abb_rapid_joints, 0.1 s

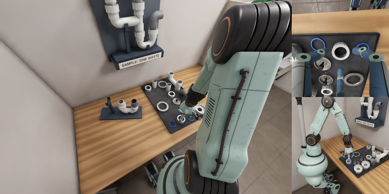R joints 40 19 135 17 21 -113, 230 -220 65, -1 1 -100, 55 84 0, 70, tips 0 -43 147, 37 21 146, -37 22 147. Torso joints 246. Base. Camera 42 174 708, 56 -30 -78, -47 -88 0
MoveAbsJ [40.5,18.6,135.2,17.1,20.7,-113.0], vmax, fine, tool0;
g_MoveTo 69.9;
Set_thumb [0.0,-42.6,146.8];
Set_index [37.5,21.3,146.3];
Set_middle [-37.3,21.7,146.7];
Set_torso [246.0];
Set_base [0.0,0.0,0.0];

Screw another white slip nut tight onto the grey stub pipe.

MoveAbsJ [40.4,19.0,135.2,17.3,20.3,-113.1], vmax, fine, tool0;
g_MoveTo 70.3;
Set_index [37.5,21.4,146.3];
Set_middle [-37.2,21.6,146.8];
Set_base [-0.2,0.0,0.0];
